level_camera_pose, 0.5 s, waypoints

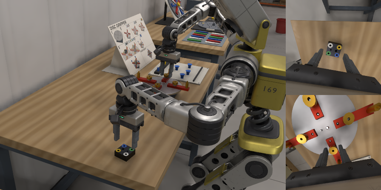R 145 572 1368, 0 100 0, -86 0 52, 34. L -30 600 828, 0 100 0, -83 0 56, 65. Base. Camera 662, 2 45 89, 100 -5 0
R536643592500600500414500552034 L493650457500600500417500556065 B500500500

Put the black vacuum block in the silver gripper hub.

R536643592500600500403500477034
